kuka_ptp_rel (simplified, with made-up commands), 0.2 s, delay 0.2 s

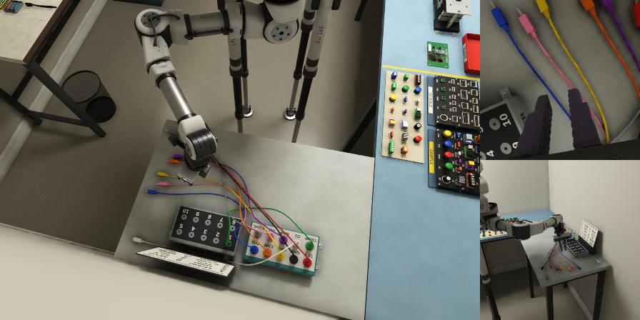R joints 81 97 -97 113 -102 89 146, 660 -256 94, 3 -30 -95, -92 36 -14, 19. Torso joints 663. Base. Camera 967 -36 952, -39 -7 -92, -6 100 -5

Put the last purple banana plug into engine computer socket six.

PTP_REL {A1 -0.91, A2 2.19, A3 -6.27, A4 3.83, A5 -6.35, A6 3.25, A7 1.25}
